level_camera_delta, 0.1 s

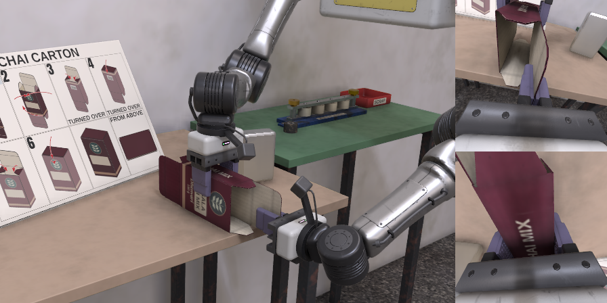R -9 408 1041, 1 100 2, -74 2 -68, 53. L 82 449 981, -68 -1 73, 73 -3 68, 1. Base. Camera 1277, 1 31 95, 100 -4 0

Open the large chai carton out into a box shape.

R500500500500500500498 L500500500500500500515
